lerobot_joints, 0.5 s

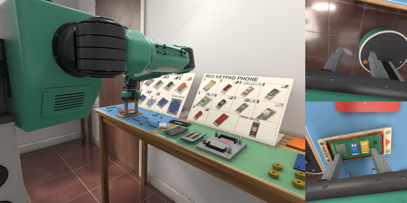R joints 89 4 -104 84 -89 76 1, 553 98 31, 0 1 -100, 98 -18 0, 62. L joints 80 76 -87 137 84 -87 51, 383 320 87, -1 0 -100, -18 -98 0, 56. Torso joints 577. Base. Camera -192 -579 305, 80 56 -21, 58 -82 3
{"right_j1.pos": 89.5, "right_j2.pos": 3.7, "right_j3.pos": -103.5, "right_j4.pos": 84.2, "right_j5.pos": -89.2, "right_j6.pos": 76.0, "right_j7.pos": 0.6, "right_grip.pos": 56, "left_j1.pos": 79.8, "left_j2.pos": 75.9, "left_j3.pos": -86.7, "left_j4.pos": 137.0, "left_j5.pos": 83.7, "left_j6.pos": -87.4, "left_j7.pos": 50.7, "left_grip.pos": 51, "t1.pos": 576.6, "forward.pos": 0.0, "left.pos": 0.0, "turn_left.pos": 0.0}

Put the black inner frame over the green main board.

{"right_j1.pos": 91.7, "right_j2.pos": 9.5, "right_j3.pos": -102.4, "right_j4.pos": 88.7, "right_j5.pos": -88.0, "right_j6.pos": 77.4, "right_j7.pos": -2.1, "right_grip.pos": 56, "left_j1.pos": 79.9, "left_j2.pos": 75.8, "left_j3.pos": -86.7, "left_j4.pos": 137.1, "left_j5.pos": 83.7, "left_j6.pos": -87.5, "left_j7.pos": 50.8, "left_grip.pos": 51, "t1.pos": 576.5, "forward.pos": -0.1, "left.pos": -0.1, "turn_left.pos": 0.0}
